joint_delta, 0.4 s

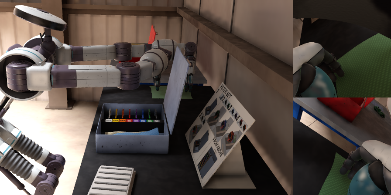R joints 124 -4 -87 64 103 -58 -27, 747 370 894, 0 -1 -100, 0 100 -1, 72, tips 22 12 153, 30 104 155, 6 104 154. L joints 122 30 -80 28 118 -94 -92, 940 368 888, -1 0 -100, 1 100 0, 72, tips 21 -12 153, 30 -104 155, 6 -104 154. Torso joints 307. Base. Camera 593 -1654 1535, 4 94 -34, 100 -3 3

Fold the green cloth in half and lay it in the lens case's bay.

R496500499501497503499501t500500500i500500500m500500500 L495504502510499506503499t500499500i500500500m500500500
